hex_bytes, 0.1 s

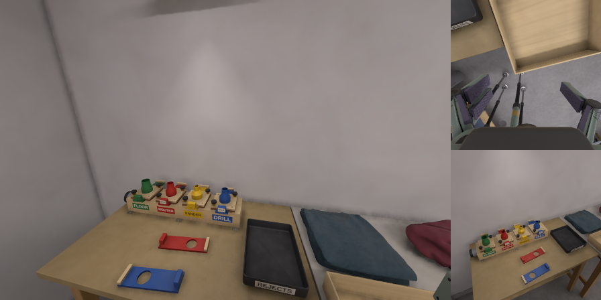R 318 355 102, 0 100 0, 89 0 -45, 120. Base. Camera 570, 0 29 96, 100 0 0

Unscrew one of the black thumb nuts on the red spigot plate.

8008008008008008000008638EF84D
